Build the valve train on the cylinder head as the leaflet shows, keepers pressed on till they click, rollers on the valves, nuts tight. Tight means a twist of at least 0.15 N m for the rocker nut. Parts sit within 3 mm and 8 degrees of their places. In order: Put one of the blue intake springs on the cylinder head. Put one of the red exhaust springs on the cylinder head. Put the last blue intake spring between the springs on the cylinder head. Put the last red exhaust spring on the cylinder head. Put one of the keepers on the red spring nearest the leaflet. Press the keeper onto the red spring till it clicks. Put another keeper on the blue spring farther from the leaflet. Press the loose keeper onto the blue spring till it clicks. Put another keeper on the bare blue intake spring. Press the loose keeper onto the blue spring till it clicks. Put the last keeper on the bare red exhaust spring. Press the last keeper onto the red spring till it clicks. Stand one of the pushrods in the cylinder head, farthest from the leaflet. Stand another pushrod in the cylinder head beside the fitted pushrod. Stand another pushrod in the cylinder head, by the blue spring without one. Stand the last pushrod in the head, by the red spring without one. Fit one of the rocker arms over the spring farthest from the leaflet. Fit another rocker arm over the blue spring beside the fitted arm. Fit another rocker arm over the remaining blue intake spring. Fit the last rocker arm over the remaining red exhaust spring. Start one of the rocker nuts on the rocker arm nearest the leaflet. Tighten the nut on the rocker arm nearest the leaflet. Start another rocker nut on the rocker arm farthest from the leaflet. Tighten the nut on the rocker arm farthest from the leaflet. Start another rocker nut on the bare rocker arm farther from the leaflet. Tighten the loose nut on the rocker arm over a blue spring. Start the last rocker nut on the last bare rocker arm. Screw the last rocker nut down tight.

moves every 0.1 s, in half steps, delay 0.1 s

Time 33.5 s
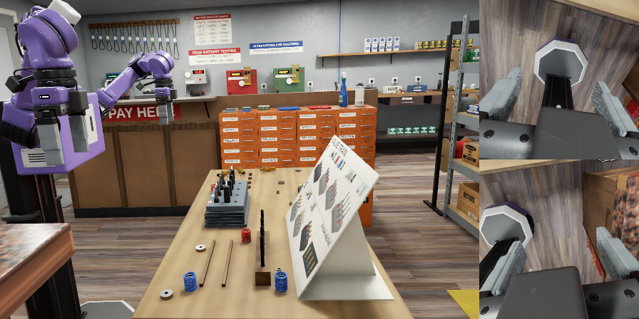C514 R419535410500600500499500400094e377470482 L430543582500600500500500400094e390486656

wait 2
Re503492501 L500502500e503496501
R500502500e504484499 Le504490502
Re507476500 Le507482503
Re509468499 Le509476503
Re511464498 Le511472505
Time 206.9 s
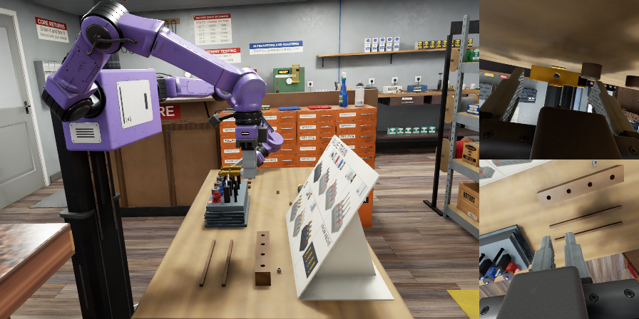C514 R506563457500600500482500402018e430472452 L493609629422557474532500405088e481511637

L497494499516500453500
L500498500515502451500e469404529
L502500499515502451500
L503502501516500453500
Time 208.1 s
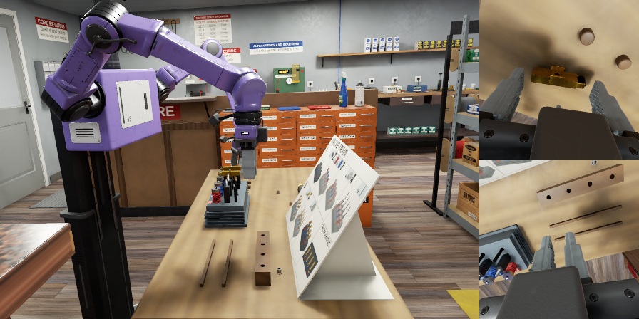C514 R506563458500600500482500402018e430472452 L493609629489599497531500405088e471474634

L506496501515500451500
L503496501515500451500
L503496501515498451500
L503494501516500453500
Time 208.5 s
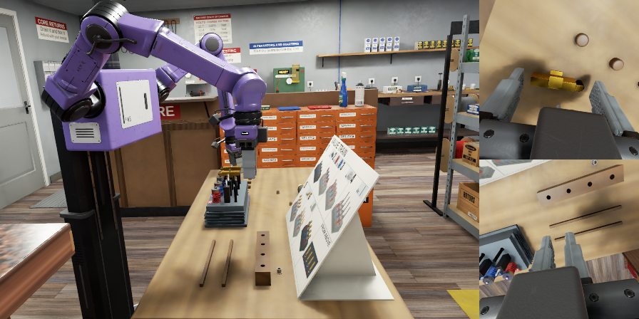C514 R506563457500600500482500402018e430472452 L493608630517598505531500405088e474472615

L503494501516500453500e523546363
L503492501515500458500
L501494502511500466500
L501496502507500478500
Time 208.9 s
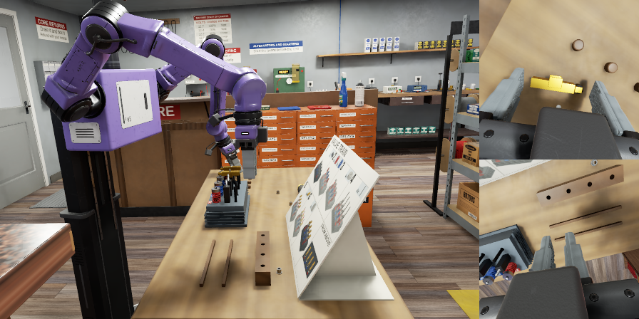C514 R506563457500600500482500402018e430472452 L494607630541590514532500405088e478479595

hold
hold
hold
hold
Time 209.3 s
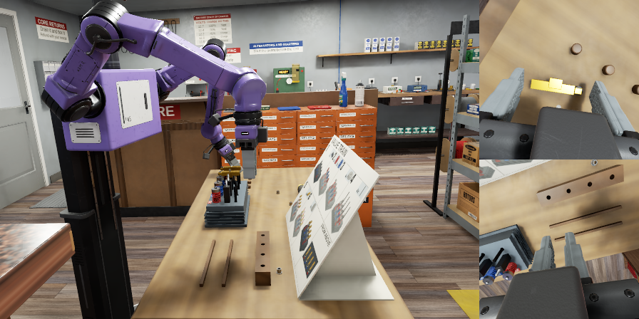C514 R506563458500600500482500402018e430472452 L494607630547587516531500405088e478481593

L499510498
L499520498
L498530497
L498532497
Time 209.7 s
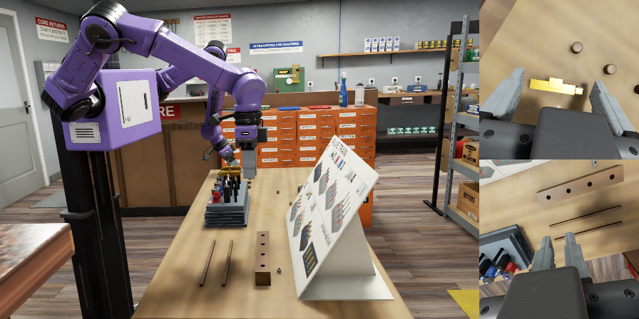C514 R506563457500600500482500402018e430472452 L494609630547587516531500405088e479484593

L496524498
hold
hold
L500500500500500500460
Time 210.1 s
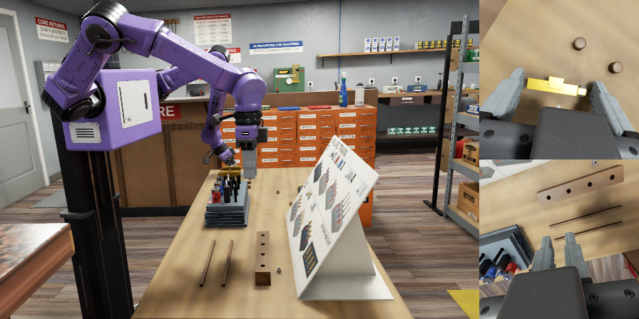C514 R506563457500600500482500402018e430472452 L493612629547587516531500405088e481487592

L500500500500500500460
L500500500500500500460
L500500500500500500490
L500500500500500500490
L500500500500500500490
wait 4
L500494500497500509500
L500490500494500519500
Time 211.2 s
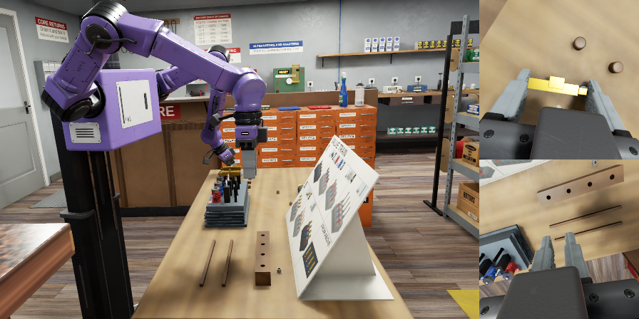C514 R506563457500600500482500402018e430472452 L493612629547587516531500405073e480486593

L500488500490500531500
L497490499487500541500
L498492501484500545500
L498492501484500547500
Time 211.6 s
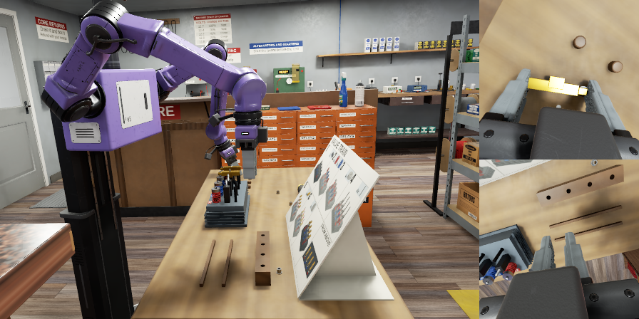C514 R506563457500600500482500402018e430472452 L493611629531594510531500405073e478476606

L498492501484500547500
L498494501485500549500
L497494499485500549500
L499494498483500550500
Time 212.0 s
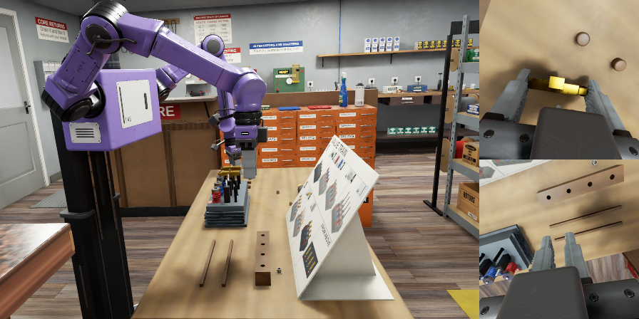C514 R506563457500600500482500402018e430472452 L493610629504600502531500405073e472473629

L499494498482500548500
L499494498482500548500
L497496499484500547500
L497496499484500547500
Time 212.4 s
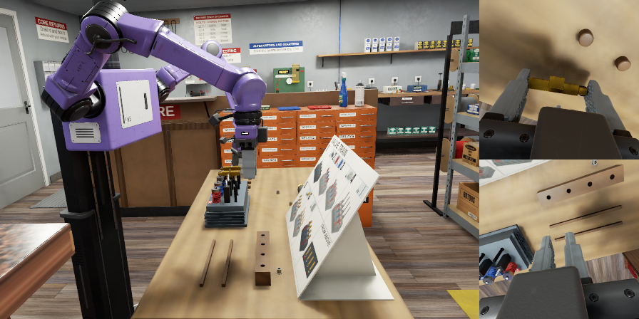C514 R506563458500600500482500402018e430472452 L493609629477597492531500405073e471481643

L497498499484500547500
L497498499484500547500
L497498499484500547500
L497498499484500547500
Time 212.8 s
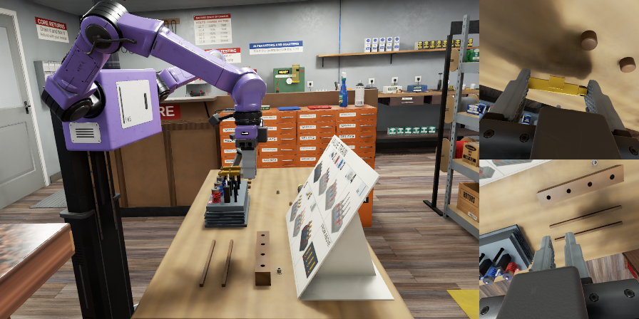C514 R506563457500600500482500402018e430472452 L493609629452586484532500405073e475492644

L497498499484500547500
L497498499484500547500
L497498499484502547500
L497502499485502546500
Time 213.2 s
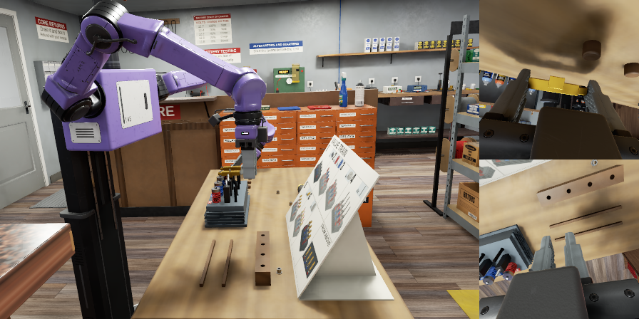C514 R506563457500600500482500402018e430472452 L492608629430568476532500405073e480507640

L497510499489502537500
L497520499492500524515
L497518499
hold
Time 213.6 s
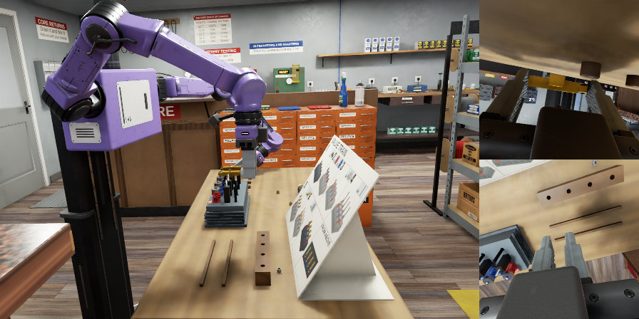C514 R506563457500600500482500402018e430472452 L492610629418551473531500405088e482521635

hold
L498500501500500500500
L500500500
hold
hold
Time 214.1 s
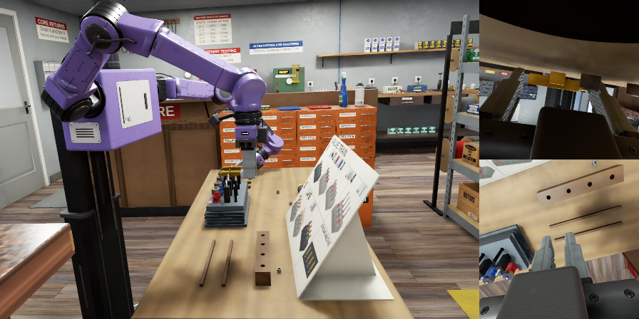C514 R506563457500600500482500402018e430472452 L492611629418550473532500405088e481521635

hold
L500484500503500491500
L498468501507504478500
L497448507509524460500
L495440511510550447460e475340524
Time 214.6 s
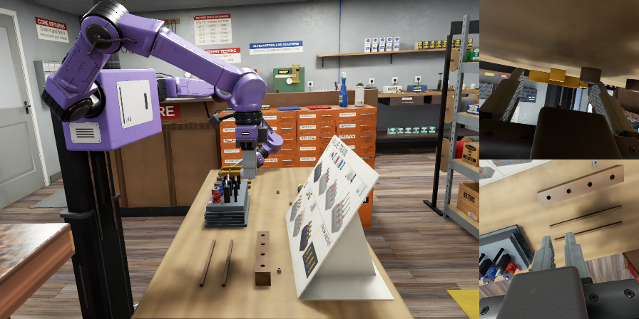C514 R506563458500600500482500402018e430472452 L492608629421556475531500405088e481510638

L496446512506578441460e465346516
L500460514500594437474
L503480512492604438500
L507494510484608441500e448412523
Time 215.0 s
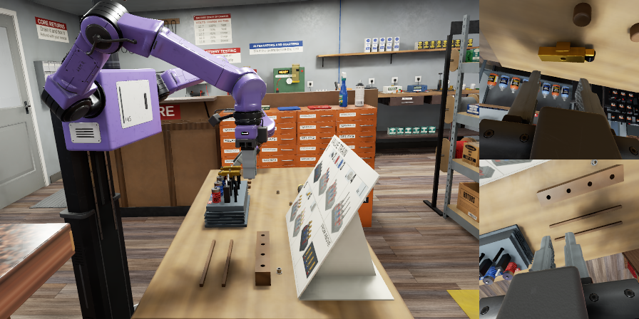C514 R506563457500600500482500402018e430472452 L491600631441580506489499401042e475487641

L508502504475608445500e440436543
L509504499468606449500e430456564
L505502494460604455500e418476585
L502502489457600462500e409500598
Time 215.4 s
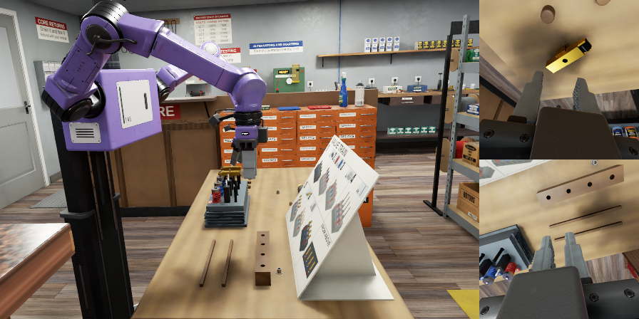C514 R506563457500600500482500402018e430472452 L493601632478596518433499426042e464478650

L501502487461582471500e418516590
L499502488470560481500e437522567
L500502493483536490500e462518540
hold
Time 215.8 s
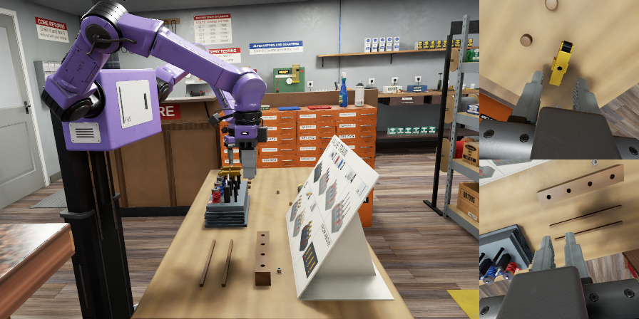C514 R505563458500600500482500402018e430472452 L493601630499600502407500463042e452480662

hold
hold
hold
hold
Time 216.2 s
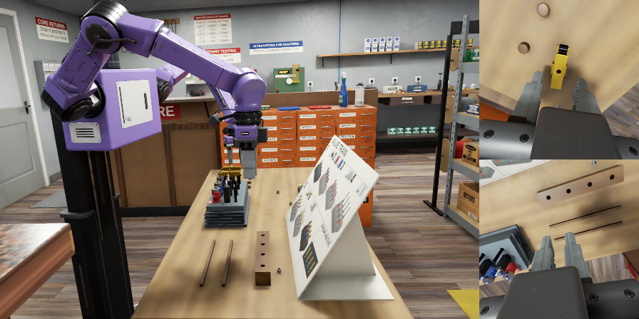C514 R506563457500600500482500402018e430472452 L493601630500600500405500468042e451481663

L501508502
L501518502500498500500
L501532502
L499542503
L500546500
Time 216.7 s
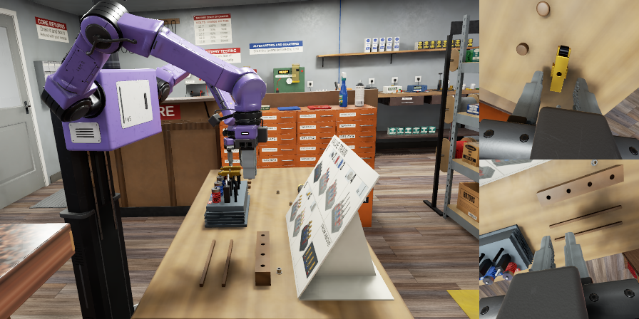C514 R506563457500600500482500402018e430471452 L493605630500600500406500467042e454484663

L500548500
L500542500e515536504
L500534500
L500520500
